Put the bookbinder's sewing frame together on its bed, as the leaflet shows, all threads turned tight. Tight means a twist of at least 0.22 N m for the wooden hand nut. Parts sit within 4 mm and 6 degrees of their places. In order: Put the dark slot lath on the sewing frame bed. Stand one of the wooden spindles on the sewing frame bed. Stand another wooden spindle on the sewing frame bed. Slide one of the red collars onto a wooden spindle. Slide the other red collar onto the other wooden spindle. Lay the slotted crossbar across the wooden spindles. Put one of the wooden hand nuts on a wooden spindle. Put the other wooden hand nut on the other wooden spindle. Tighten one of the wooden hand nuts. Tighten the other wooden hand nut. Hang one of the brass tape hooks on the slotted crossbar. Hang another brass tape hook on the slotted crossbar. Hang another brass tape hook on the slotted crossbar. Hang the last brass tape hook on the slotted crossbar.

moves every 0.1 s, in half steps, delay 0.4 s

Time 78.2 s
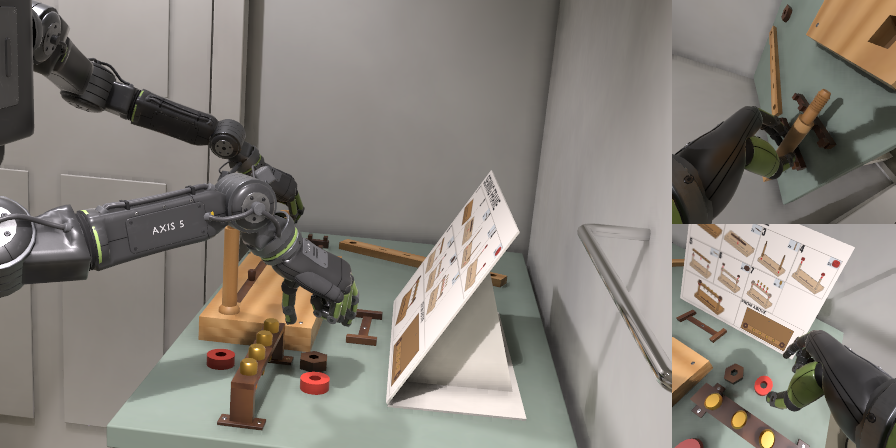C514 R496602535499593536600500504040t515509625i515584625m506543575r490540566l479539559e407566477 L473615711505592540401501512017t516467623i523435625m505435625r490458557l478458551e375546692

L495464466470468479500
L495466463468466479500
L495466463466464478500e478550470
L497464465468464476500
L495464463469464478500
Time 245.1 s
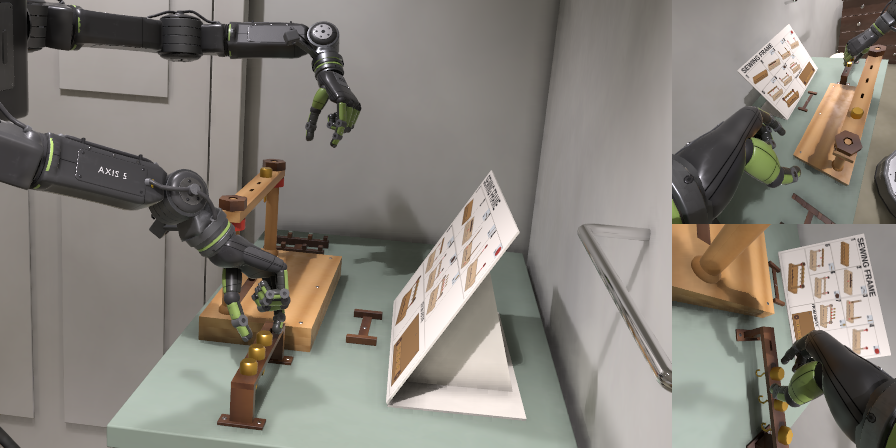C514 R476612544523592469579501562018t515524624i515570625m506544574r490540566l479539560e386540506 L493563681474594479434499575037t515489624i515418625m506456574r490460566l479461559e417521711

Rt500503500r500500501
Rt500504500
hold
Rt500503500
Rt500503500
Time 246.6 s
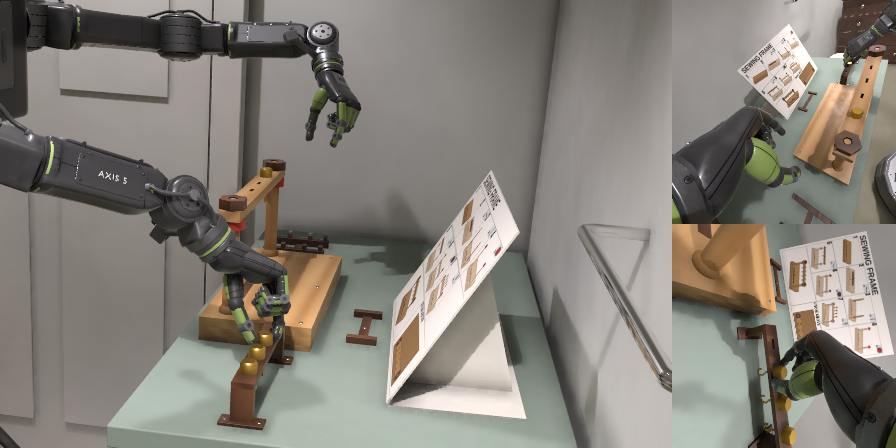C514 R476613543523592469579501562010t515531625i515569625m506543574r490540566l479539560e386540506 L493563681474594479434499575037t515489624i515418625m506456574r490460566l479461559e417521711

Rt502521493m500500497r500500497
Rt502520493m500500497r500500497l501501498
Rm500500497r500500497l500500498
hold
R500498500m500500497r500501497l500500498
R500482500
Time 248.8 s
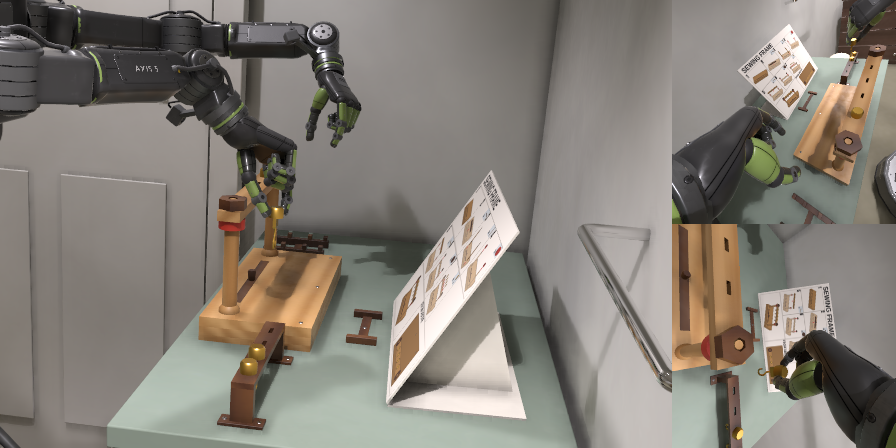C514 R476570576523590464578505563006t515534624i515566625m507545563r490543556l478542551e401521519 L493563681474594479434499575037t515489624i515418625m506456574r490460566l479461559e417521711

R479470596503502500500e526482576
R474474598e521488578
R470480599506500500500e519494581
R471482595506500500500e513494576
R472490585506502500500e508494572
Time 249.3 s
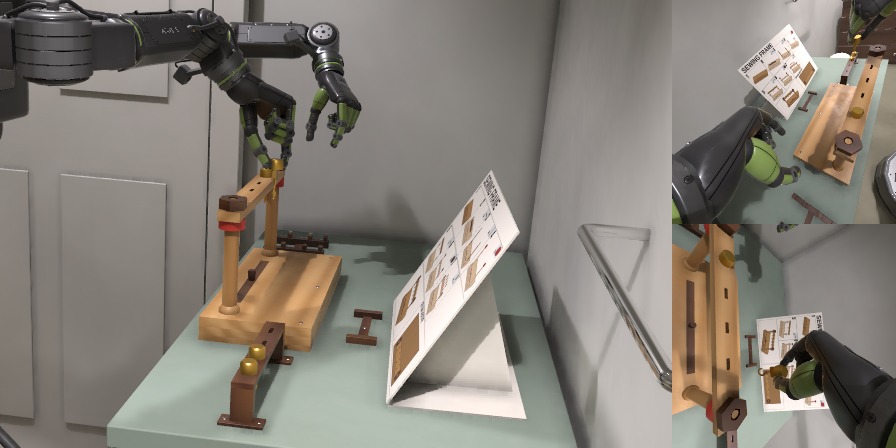C514 R473559602523590464578505563006t515534624i515566625m507545563r490543556l478542551e409514538 L493563681474594479434499575037t515489624i515418625m506456574r490460566l479461559e417521711

R477502568
R482512553503500500500
R487520529503500500500
R493524510
R497516500
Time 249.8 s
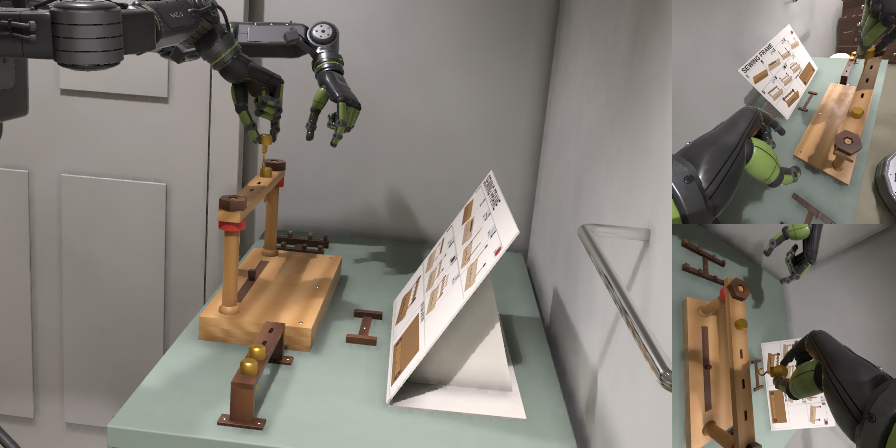C514 R467555628523592467579503562006t515534624i515566625m507545563r490543556l478542551e412513557 L493564681474594479434499575037t515489624i515418625m506456574r490460566l479461559e417521711

hold
hold
hold
R496496496503500500500
R494498495506500500500
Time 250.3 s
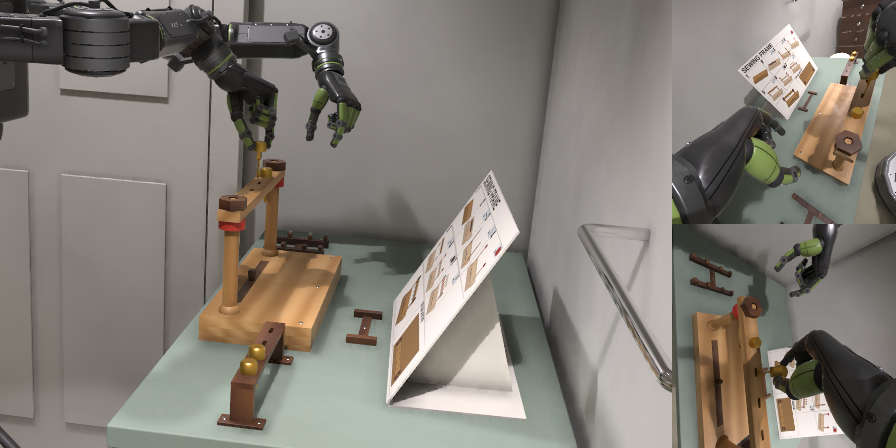C514 R465560634522592468579502561006t515534624i515566625m507545563r490543556l478542551e412515561 L493563681474594479434499575037t515489624i515418625m506456574r490460566l479461559e417521711

R495500493
R497502495
R497504497
R500506497
R501506496
R500506497
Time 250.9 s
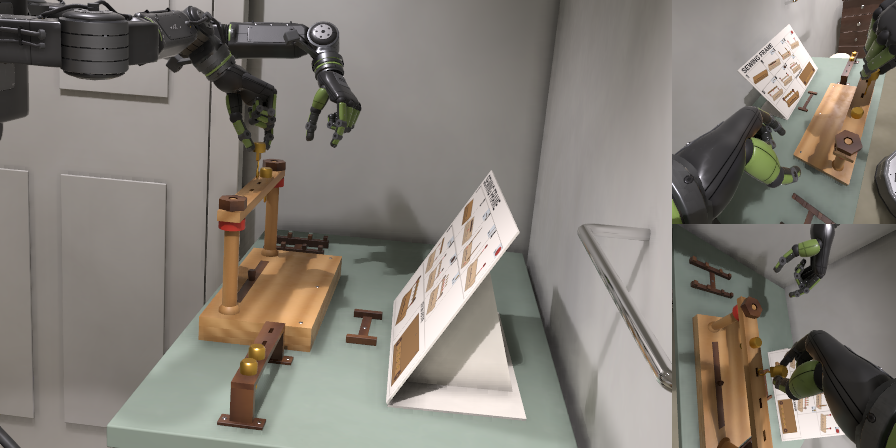C514 R465561634523593470579500562006t515534624i515566625m507545563r490543556l478542551e412516559 L493563681474594479434499575037t515489624i515418625m506456574r490460566l479461559e417521711

R497508497t501518494
R496508499
R497508497
R497508497
R497510497
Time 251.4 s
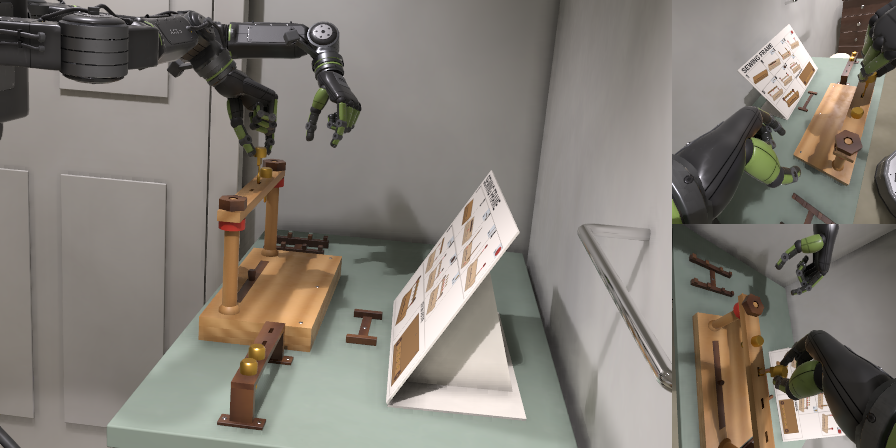C514 R465563633522593470579501562006t515534624i515566625m507545563r490543556l478542551e412518559 L493563681474594479434499575037t515489624i515418625m506456574r490460566l479461559e417521711

R496510499
R497508500
R497508500
R497508497
R497508497
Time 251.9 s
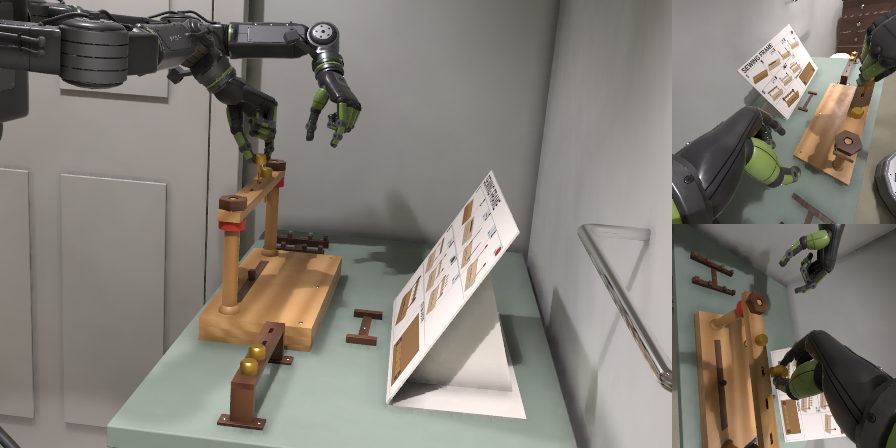C514 R465567633522593470579501562006t515534624i515566625m507545563r490543556l478542551e412520559 L493563681474594479434499575037t515489624i515418625m506456574r490460566l479461559e417521711

R497508497
R496508499
R499506499
R500504497
R497504497
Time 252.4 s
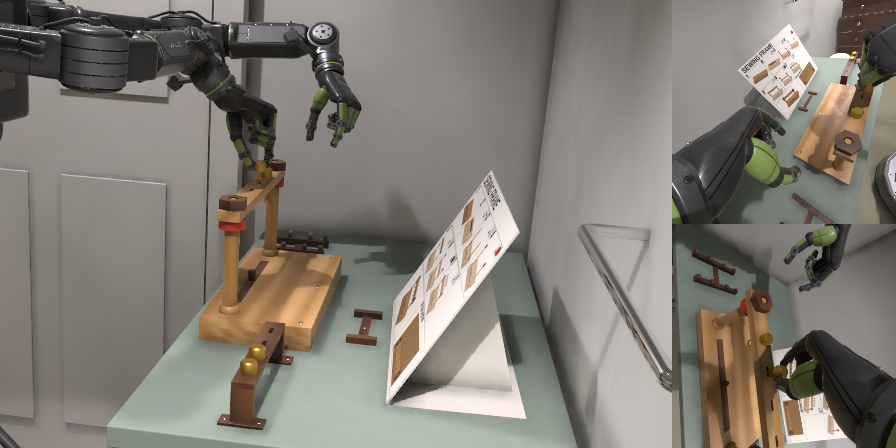C514 R465570633523593470579501562006t515534624i515566625m507545563r490543556l478542551e412522559 L493563681474594479434499575037t515489624i515418625m506456574r490460566l479461559e417521711

R497506497
R497508497
R497510497
R496510499
R497508497
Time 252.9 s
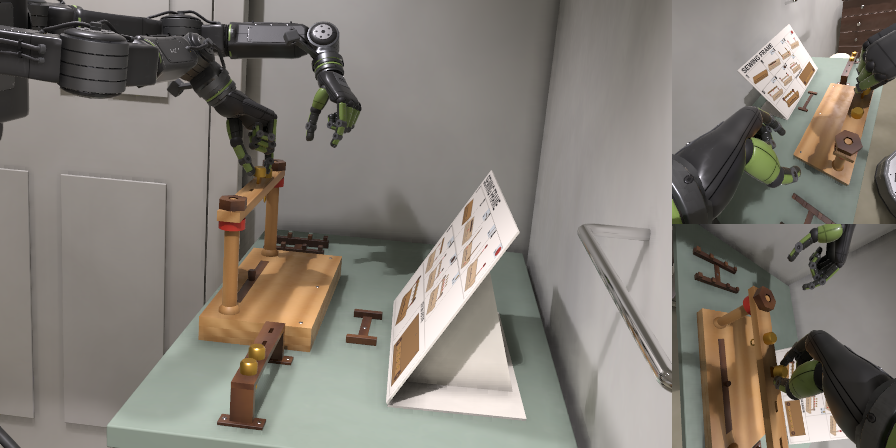C514 R465572633522593470579501562006t515534624i515566625m507545563r490543556l478542551e412523559 L493563681474594479434499575037t515489624i515418625m506456574r490460566l479461559e417521711

R497504497
hold
hold
hold
Rt501511496i502490497
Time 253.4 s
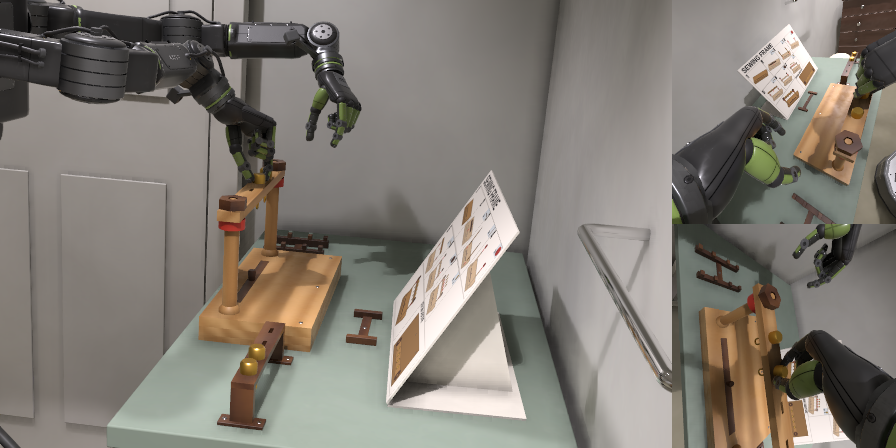C514 R465575633523593470579500562006t515534624i515566625m507545563r490543556l478542551e412524559 L493563681474594479434499575037t515489624i515418625m506456574r490460566l479461559e417521711

Rt500502500i500498500
Rt500498500i500501500
Rt500496500i500503500
Rt500488500i500507500m500500502r500499501l500499501
Rt501485500i500510500m500499506r500500503l500500503
Rt501485500i500510500m500498507r500499504l500499504
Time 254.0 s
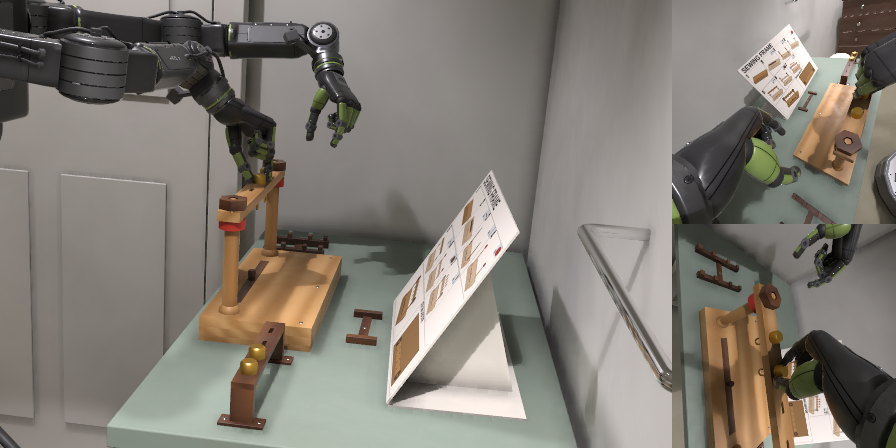C514 R465575633523593470579501562008t514534625i515568625m507545563r490543556l478542551e412524559 L493563681474594479434499575037t515489624i515418625m506456574r490460566l479461559e417521711

Rt501495500i501508500m500499507r500497505l501497504
R496492502t501501500m500500505r500498506l501498505
R493472505t500503500i500496500m500501504e500484503
R490454496503500500500i500492500r500500502e503472497
R491446474506500503500r500500502l501500502
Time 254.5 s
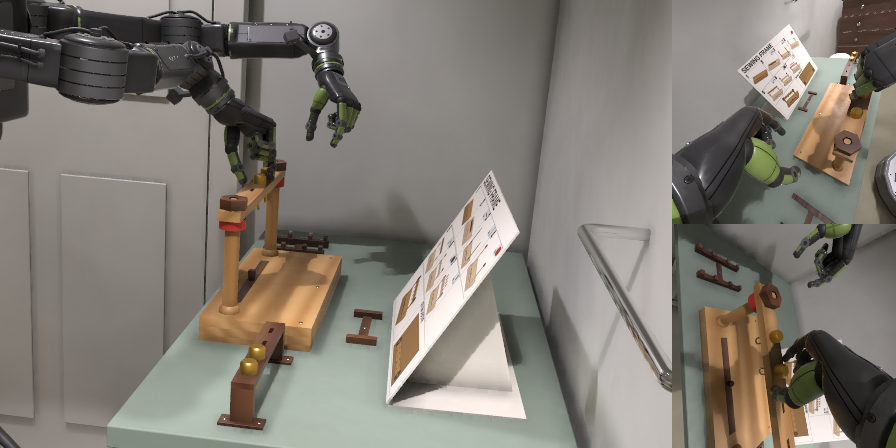C514 R465575633522593470579501562029t515518624i515580625m507543570r490541560l478540555e412525559 L493563681474594479434499575037t515489624i515418625m506456574r490460566l479461559e417521711

R497448444509500502500
R504452418510500504500
R506458403510500504500
R507464399510502504500
R506474398509504502500e471494412
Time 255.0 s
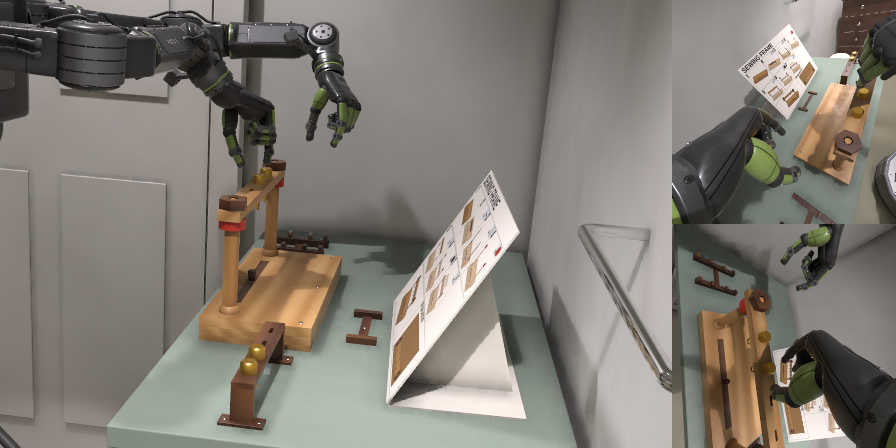C514 R464566630522594473579500562023t515520624i515574625m507544574r490540565l479539559e412520556 L493563681474594479434499575037t515489624i515418625m506456574r490460566l479461559e417521711

R507484393507504501500e467496417
R508494395504506501500e462502420
R507506393503508500500
R507512396501510499500
R507524396499510499500
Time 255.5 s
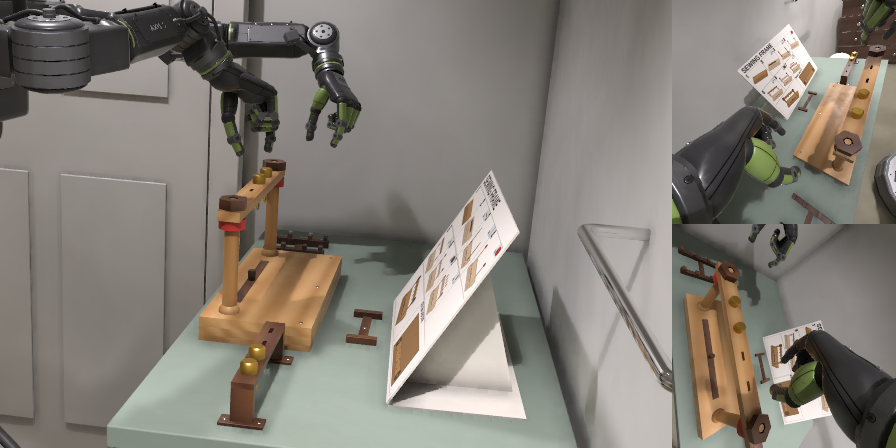C514 R466557601519596482580495560023t515520624i515573625m507544574r490540566l479539560e405517526 L493563681474594479434499575037t515489624i515418625m506456574r490460566l479461559e417521711

R506534401496510499500
R506542406494510500500
R506552412493510499500e470518471
R507562417491510498500e473520476
R504568423490510499500e476524482
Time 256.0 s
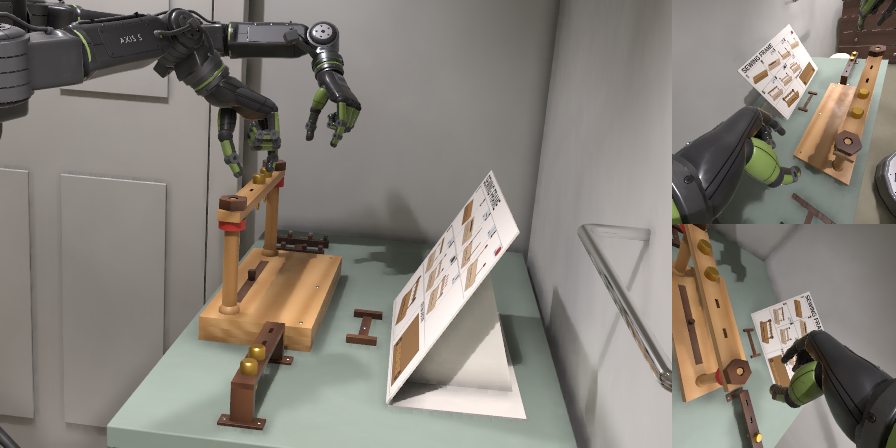C514 R469562573518596481585494553023t515520624i515573625m507544574r490540566l479539560e393522509 L493563681474594479434499575037t515489624i515418625m506456574r490460566l479461559e417521711

R503576425490510499500e481526486
R505572432490508499500
R503572436492508500500
R504562447493506499500
R503556457493506499500
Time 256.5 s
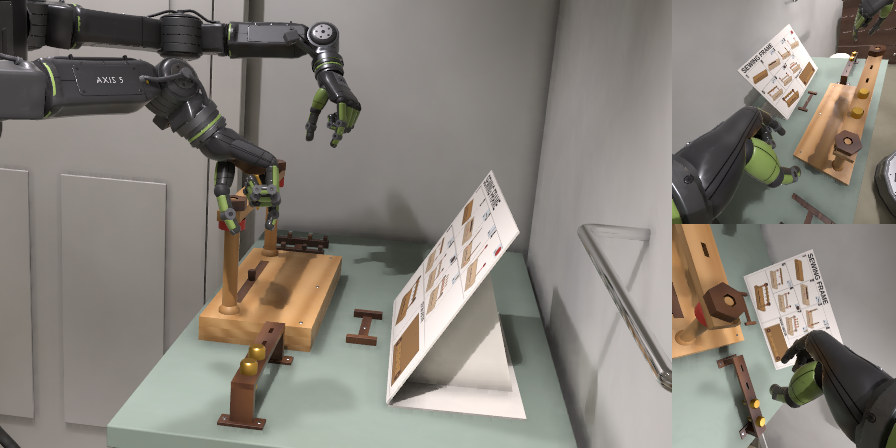C514 R471580551517594471589498545023t515520624i515573625m507544574r490540566l479539560e385527501 L493563681474594479434499575037t515489624i515418625m506456574r490460566l479461559e417521711

R504548469
R503536481
R502524489
hold
hold
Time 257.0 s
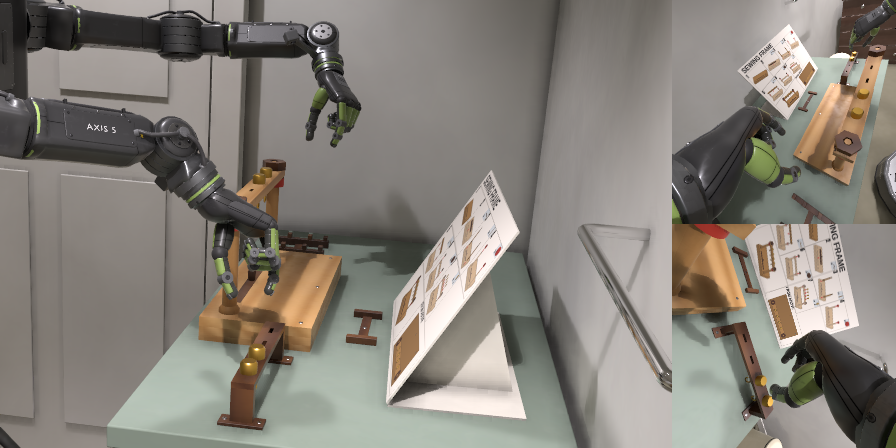C514 R472597537514592464592501540023t515520624i515573625m507544574r490540566l479539560e383534501 L493563681474594479434499575037t515489624i515418625m506456574r490460566l479461559e417521711

R497496500
hold
R498502496
R502516491
R505528488499500499500
R505536486
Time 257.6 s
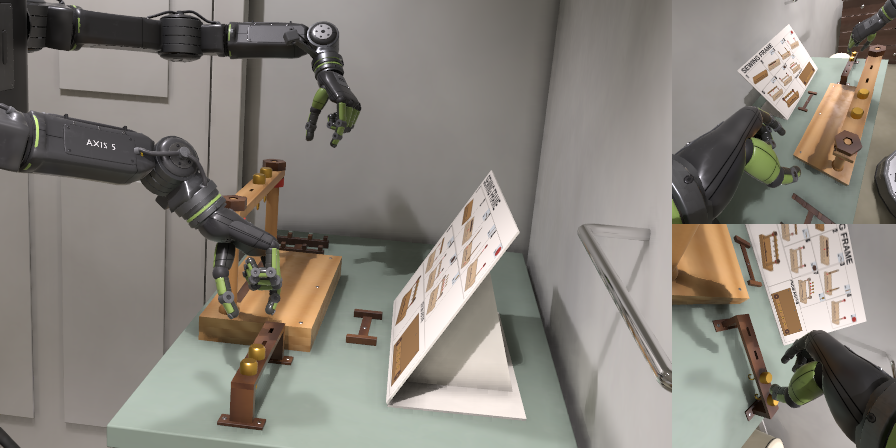C514 R473600536515592464592501540023t515520624i515573625m507544574r490540566l479539560e382536501 L493563681474594479434499575037t515489624i515418625m506456574r490460566l479461559e417521711

R505536486
R504532487
R502524489
R500516492t500506499i500495499m500500499r500500499l500500499
R500510494t500501500i500499500m500500501r500499500
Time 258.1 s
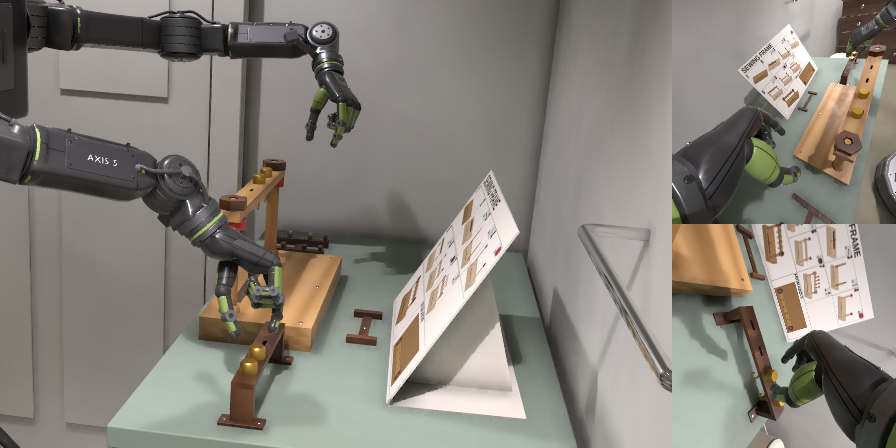C514 R475608533515592464592501540023t515520624i515573625m507544574r490540566l479539560e383539503 L493563681474594479434499575037t515489624i515418625m506456574r490460566l479461559e417521711

Rt500506499i500495499m500500499r500500499
Rt500500501i499501501m500500501r500500501
R497498500t500502500i500498500m499500500r500501500
Ri500500501m500500501r500500501l500500501
Rt500505500i500496500
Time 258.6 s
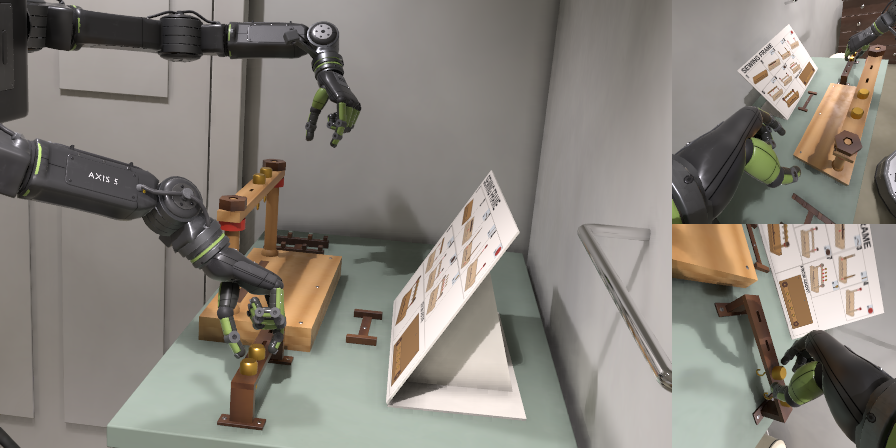C514 R475613531515592464592500540019t515523624i515571625m507544574r490540566l479539559e383542504 L493563681474594479434499575037t515489624i515418625m506456574r490460566l479461559e417521711

Rt500504500
Rt500504500i500495500
Rt500504500i500496500
Ri500496500
Rt500500499i500499500
Rt501507498i501492498m500500498r500500498l500500499
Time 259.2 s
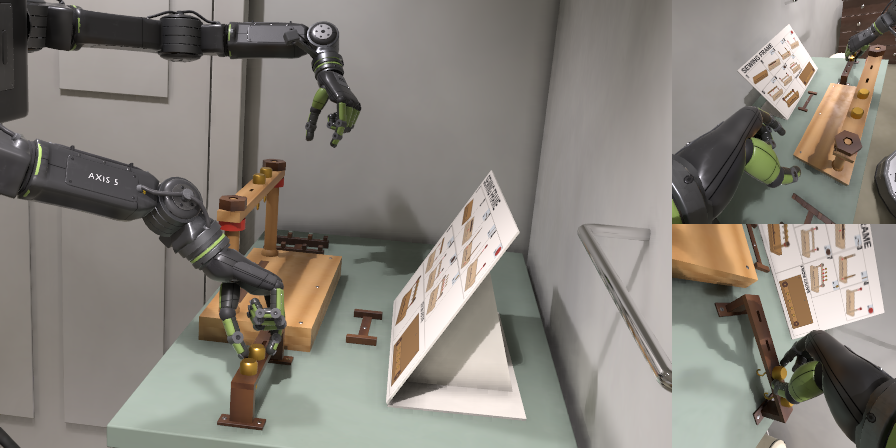C514 R475613531515592464592500540012t515529624i515567625m507544574r490540566l479539560e383542504 L493563681474594479434499575037t515489624i515418625m506456574r490460566l479461559e417521711

Rt501514496i502485495m500500497r500500497l501500497
Rt502518495i503482494m500500497r500500497
Rm500500497r500500497l501501497
Rm500500497r500500497
Rm500500497r500500497l500500498
Ri502482494m500500497r500500497l500500498
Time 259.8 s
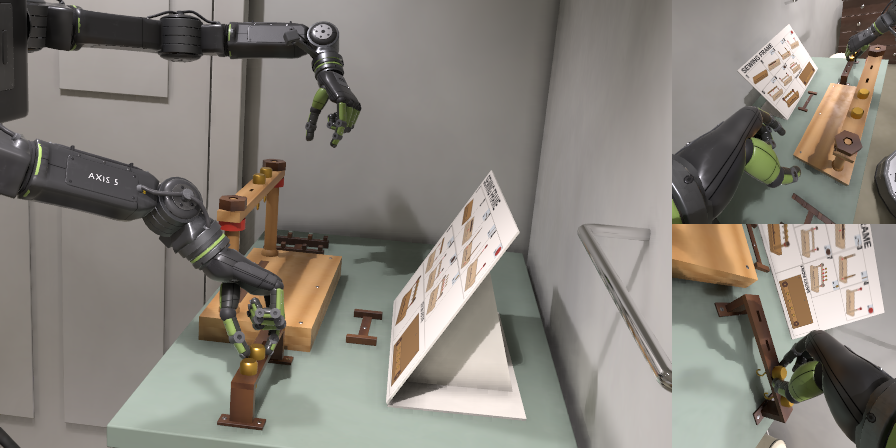C514 R475613531515592464592500540008t515531624i515563625m507544573r490540565l479539559e383542504 L493563681474594479434499575037t515489624i515418625m506456574r490460566l479461559e417521711

hold
R497484500t501517494m500500497r500501497l500501498e506486500
R497466500
R499448499m500500497l500501498
R497436500r500501498
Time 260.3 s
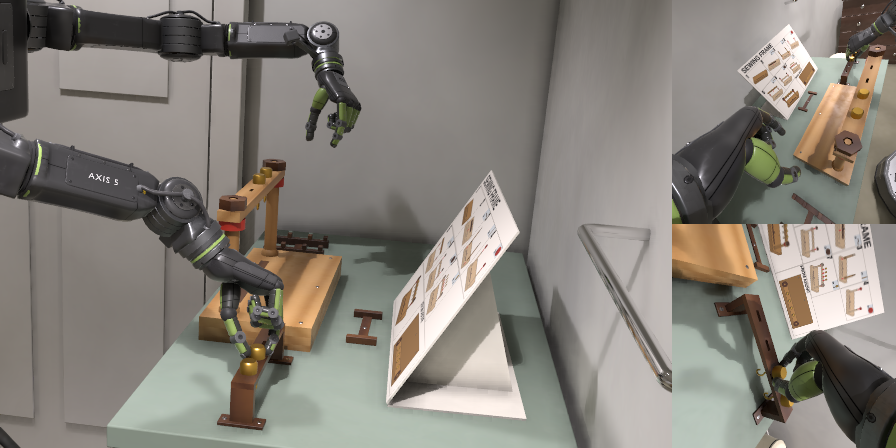C514 R475613531515592464592500540007t515531624i515563625m507544567r490540560l479540554e383542504 L493563681474594479434499575037t515489624i515418625m506456574r490460566l479461559e417521711

R497420503
R499412513499500501500m500501499r499501499l500501499
R500422543494502500500
R501442576490504499500
R503452596487504499500e555482549
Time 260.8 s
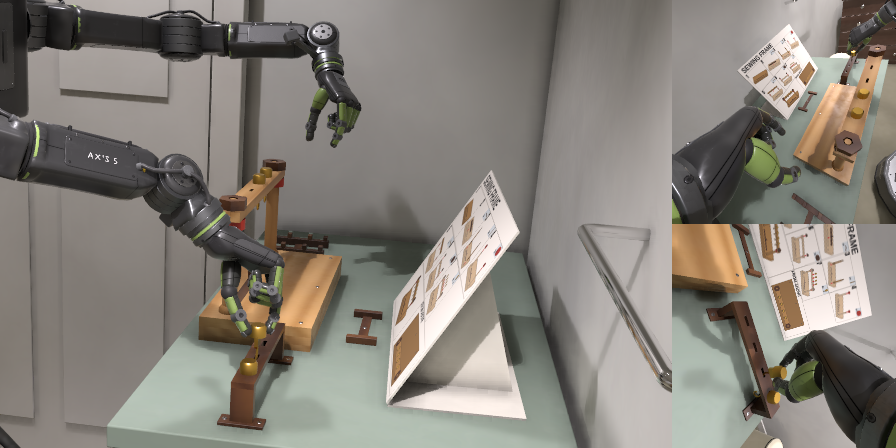C514 R475601531515592464592500540007t515532624i515563625m507544564r490541557l478541552e382534501 L493563681474594479434499575037t515489624i515418625m506456574r490460566l479461559e417521711

R503454599486502498500e558480558
R501454600486502498500e559482566
R500456596487504499500e556482572
R500452596487504499500
R498454595487502499500
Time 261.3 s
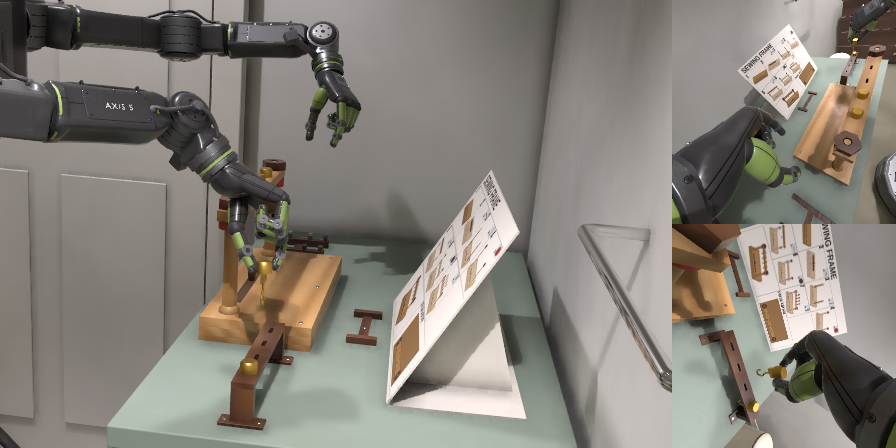C514 R476583548515589456593503538007t515532624i515563625m507545563r490542556l478542551e393528509 L493563681474594479434499575037t515489624i515418625m506456574r490460566l479461559e417521711

R497454596490502499500
R495454595492502500500
R491456594494500500500e530476586
R485458594e523476582
R480458592503500500500e515478573
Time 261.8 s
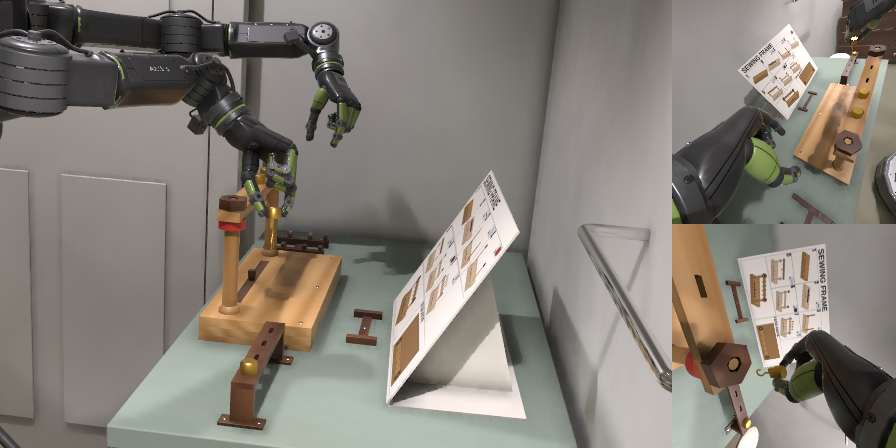C514 R477571574515582445594507535007t515532624i515563625m507545563r490542556l478542551e406523530 L493563681474594479434499575037t515489624i515418625m506456574r490460566l479461559e417521711

R473460591508498500500
R462468581518496500500
R457472572526494501500
R458488556526494501500
R463502545521496500500
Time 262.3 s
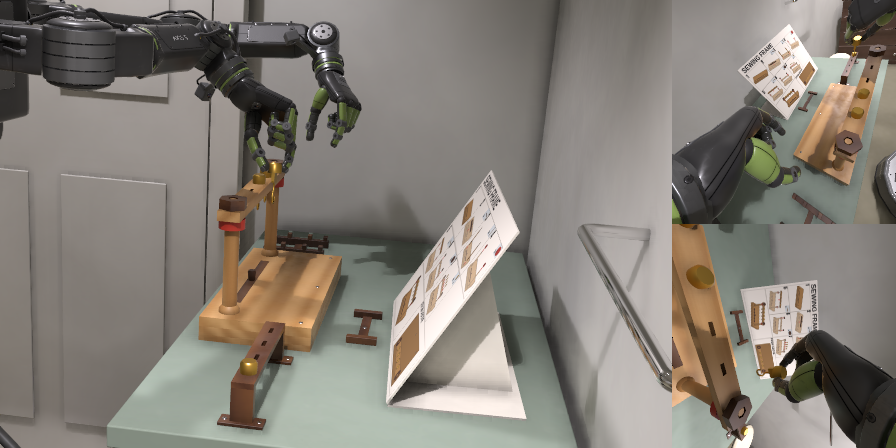C514 R474560601514581444594507534007t515532624i515563625m507545563r490542556l478542551e412517551 L493564681474594479434499575037t515489624i515418625m506456574r490460566l479461559e417522711

R477516525513498501500
R489522512
R496516502
hold
hold
